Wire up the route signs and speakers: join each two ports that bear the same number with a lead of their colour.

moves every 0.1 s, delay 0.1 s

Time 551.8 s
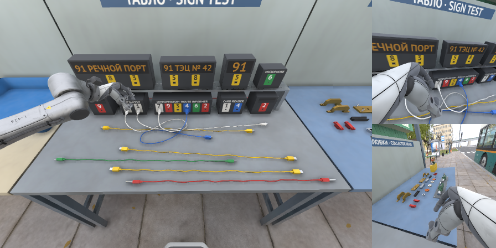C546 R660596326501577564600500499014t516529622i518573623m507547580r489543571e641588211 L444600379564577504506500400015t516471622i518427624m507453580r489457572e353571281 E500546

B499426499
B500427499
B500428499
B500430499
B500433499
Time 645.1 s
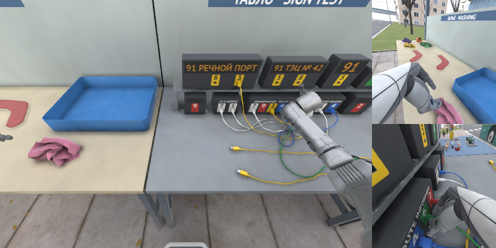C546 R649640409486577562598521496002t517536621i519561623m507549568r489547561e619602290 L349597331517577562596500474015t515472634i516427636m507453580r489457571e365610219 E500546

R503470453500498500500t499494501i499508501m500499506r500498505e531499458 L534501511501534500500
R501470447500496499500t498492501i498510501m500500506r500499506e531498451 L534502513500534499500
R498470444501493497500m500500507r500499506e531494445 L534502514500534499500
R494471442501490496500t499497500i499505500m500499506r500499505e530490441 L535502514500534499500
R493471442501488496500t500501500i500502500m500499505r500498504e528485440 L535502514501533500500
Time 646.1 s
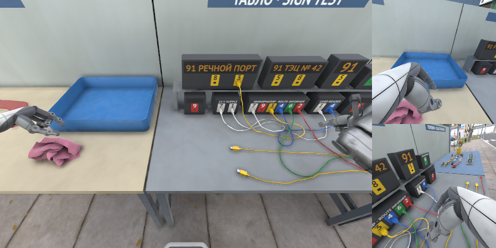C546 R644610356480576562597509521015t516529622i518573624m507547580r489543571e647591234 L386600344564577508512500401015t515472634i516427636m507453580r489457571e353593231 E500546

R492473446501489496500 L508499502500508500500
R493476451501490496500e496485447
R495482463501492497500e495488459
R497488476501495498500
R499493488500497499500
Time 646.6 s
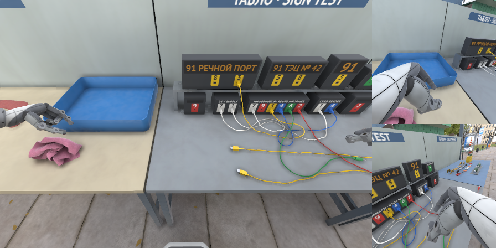C546 R640597330474577559592501539015t516529622i518573624m507547580r489543571e646583206 L391600345565576499498500400015t515472634i516427636m507453580r489457571e353592238 E500546

L500500500
hold
hold
hold
hold
hold
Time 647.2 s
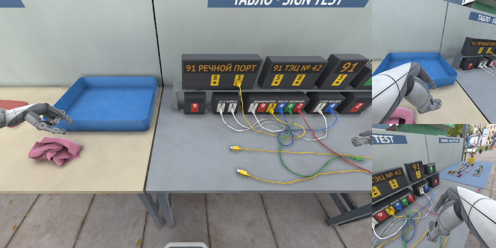C546 R640596327473577558591500542015t516529622i518573624m507547580r489543571e646582202 L391600345565576499498500400015t515472634i516427636m507453580r489457571e353592237 E500546

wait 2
B500499500
B500495500
L500499498 B500488500
B500481501
B500475501
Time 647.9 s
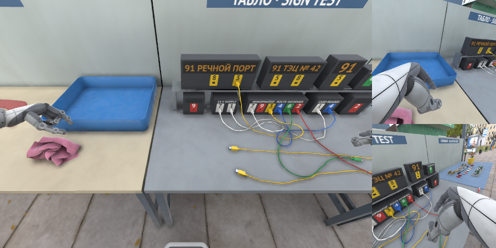C546 R640595327474577558591500542015t516529622i518573624m507547580r489543571e646582202 L391601345565576499498500400015t515472634i516427636m507453580r489457571e353592237 E500546

B500469500
B500463500
B500458501
B500453501
B500448501
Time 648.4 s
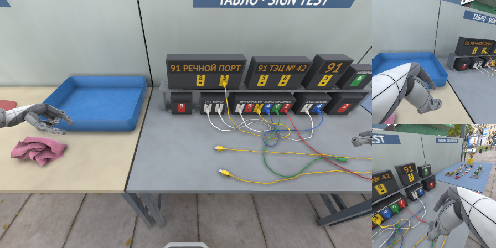C546 R640596327473577558591500542015t516529622i518573624m507547580r489543571e643582202 L391600345565576499498500400015t515472634i516427636m507453580r489457571e351592237 E500546

B500443501
B500439501
B501436501
B501433501
B500430501
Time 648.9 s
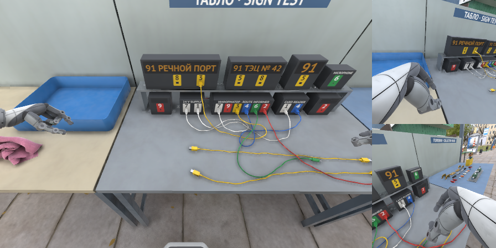C546 R640596327473577558591500542015t516529622i518573624m507547580r489543571e642582202 L391600345565576499498500400015t515472634i516427636m507453580r489457571e349592237 E500546

B500427501
B500426501
B500425501
B500425501
B501425501
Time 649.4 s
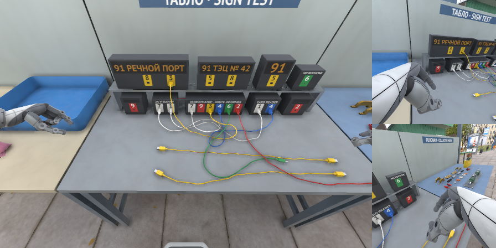C546 R640596327473577558591500542015t516529622i518573624m507547580r489543571e641582202 L390600345565576499498500400015t515472634i516427636m507453580r489457571e349592237 E500546

B501426501
B500426501
B500428501
B500430501
B500434501
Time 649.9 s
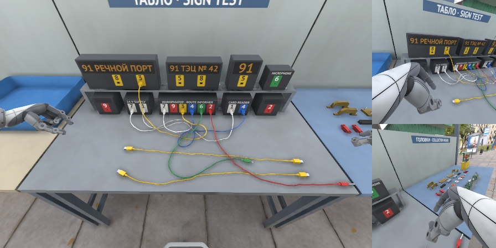C546 R640596327473577558591500542015t516529622i518573624m507547580r489543571e642582202 L390600345564576499498500400015t515472634i516427636m507453580r489457571e349592237 E500546

B500437501
B500441501
B500445501
B500449501
B500455501
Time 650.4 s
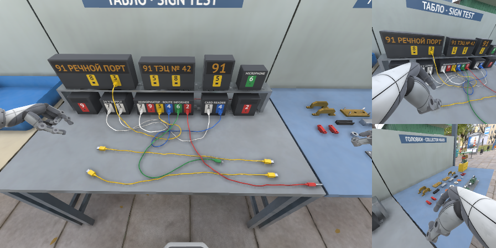C546 R640596327473577558591500542015t516529622i518573624m507547580r489543571e642582202 L390600345564576499498500400015t515472634i516427636m507453580r489457571e349592237 E500546

B500460500
B500466500
B501471501
B501477501
B500484500
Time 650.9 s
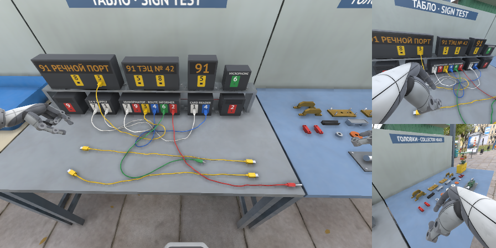C546 R640596327473577558591500542015t516529622i518573624m507547580r489543571e644582202 L390600345564576499498500400015t515472634i516427636m507453580r489457571e351592237 E500546

B500490500
hold
B500496500
B499492500
B500484500
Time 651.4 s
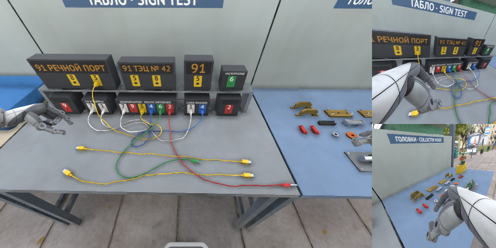C546 R640596327473577558591500542015t516529622i518573624m507547580r489543571e646582202 L391600345565576499498500400015t515472634i516427636m507453580r489457571e353592237 E500546

B500478500
B500472500
B500466500
L500499499 B500460500
B500455500
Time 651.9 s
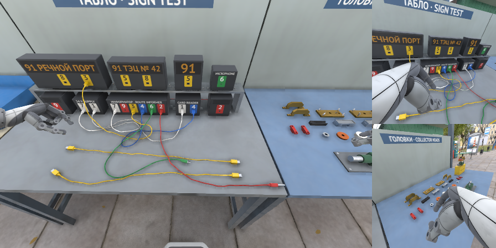C546 R640596327473577558591500542015t516529622i518573624m507547580r489543571e644582202 L391600345565576499498500400015t515472634i516427636m507453580r489457571e351592237 E500546

B500450500
B500446500
B500442500
B500438500
B501434500
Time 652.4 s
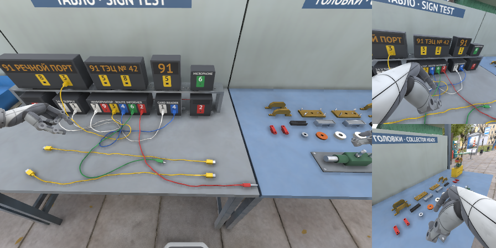C546 R640596327473577558591500542015t516529622i518573624m507547580r489543571e643582202 L391600345565576499498500400015t515472634i516427636m507453580r489457571e350592237 E500546

B501431500
B500428500
B500427500
B500426500
B500425500
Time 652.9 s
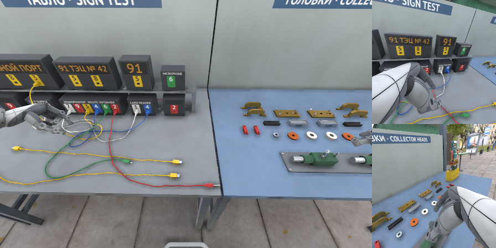C546 R640596327473577558591500542015t516529622i518573624m507547580r489543571e642582202 L390600345565576499498500400015t515472634i516427636m507453580r489457571e349592237 E500546

B500424500
B500425500
B500426500
B500427500
B501429500
